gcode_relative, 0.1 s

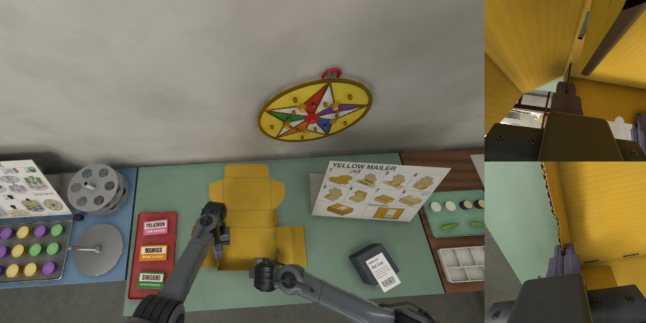R 155 -69 65, 1 0 -100, 100 1 1, 4. L 212 92 54, -65 -1 -76, 1 -100 0, 2. Base. Head 0 69. Camera 216 0 1032, 36 0 -93, 0 -100 0

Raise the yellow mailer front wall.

T1 G91 G1 X0.0 Y0.0 Z0.0 A0.0 B0.0 C0.0 S0.0
T2 G91 G1 X0.0 Y0.0 Z0.0 A0.0 B0.0 C0.0 S0.2
